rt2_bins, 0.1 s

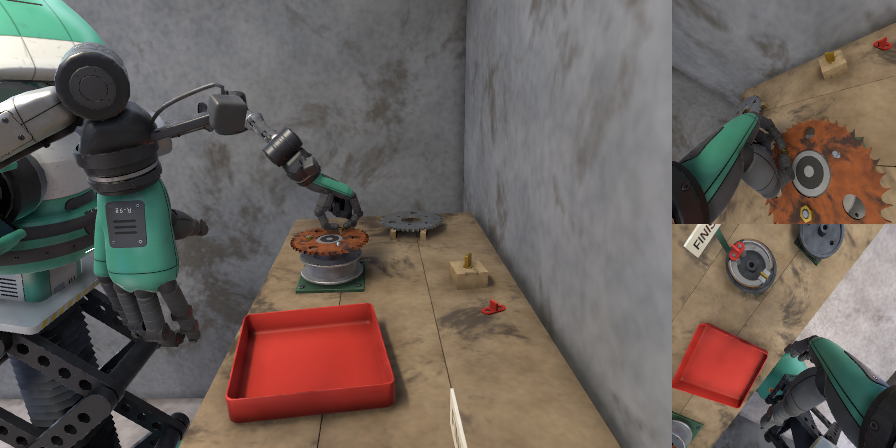R 451 -336 1045, 1 74 -67, -1 -67 -74, 96, tips 15 -12 123, 21 106 124, 4 106 125, -13 107 122, -28 104 102. L 567 170 912, 1 -1 -100, -88 -48 0, 2, tips 18 -35 106, 19 -58 109, 7 -45 63, -10 -42 57, -22 -41 51. Base. Camera 654 -775 1249, -10 94 -32, 99 8 -7

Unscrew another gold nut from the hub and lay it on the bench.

0 128 128 128 128 128 128 0 128 128 128 128 128 128 128 128 128 128 128 128 128 128 128 128 128 128 127 128 170 255 128 128 128 128 128 128 128 128 128 128 128 128 128 128 128 128 128 128
